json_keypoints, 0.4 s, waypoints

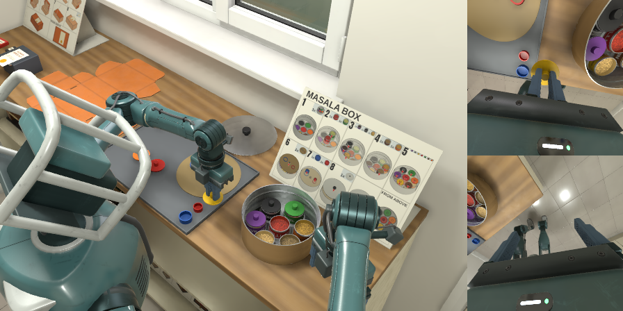R 442 -237 290, 0 0 -100, 0 -100 0, 110. L 390 209 119, 0 0 -100, 37 -93 0, 15. Base. Camera 86 -553 1035, 31 65 -69, 90 -43 0
{"right": {"points": [441.8, -237.4, 409.7, 441.9, -172.4, 289.7, 441.7, -302.4, 289.7]}, "left": {"points": [390.7, 209.7, 238.6, 396.9, 193.1, 118.7, 384.0, 225.2, 118.5]}, "base": [0.0, 0.0, 0.000]}

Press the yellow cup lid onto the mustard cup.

{"right": {"points": [441.8, -237.6, 409.5, 441.8, -172.5, 289.6, 441.7, -302.5, 289.5]}, "left": {"points": [473.3, 66.0, 240.5, 477.2, 55.9, 120.6, 469.8, 74.5, 120.4]}}
